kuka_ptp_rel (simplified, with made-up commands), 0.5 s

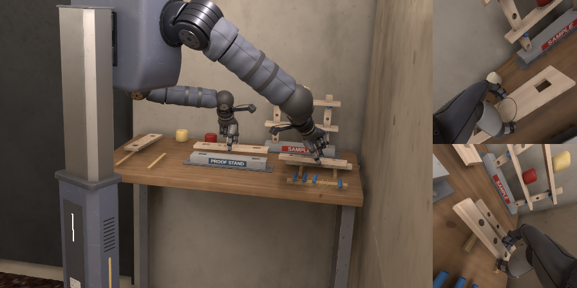R joints 42 38 -63 72 16 -43 22, 652 -311 59, 20 -41 -89, 92 38 3, 22, tips 15 27 124, 24 64 126, 6 64 125, -10 40 59, -21 39 53. L joints 42 4 -60 62 1 -74 78, 621 48 47, 0 0 -100, -91 -42 0, 52, tips 15 -13 124, 24 -80 125, 6 -80 125, -10 -43 56, -22 -42 51. Torso joints 827. Base. Camera -997 -1102 585, 77 58 -26, 61 -79 3

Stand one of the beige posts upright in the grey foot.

R: PTP_REL {A1 -6.39, A2 -5.51, A3 6.79, A4 15.43, A5 -9.65, A6 -19.31, A7 21.74}
R: GRIP(7.4)
R: SET_ring({ring_x -0.4, ring_y 0.8, ring_z -0.9})
R: SET_little({little_x -0.3, little_y 1.1, little_z -1.7})
L: PTP_REL {A1 -4.51, A2 17.85, A3 3.87, A4 22.06, A5 6.09, A6 -5.18, A7 -4.01}
L: GRIP(37.5)
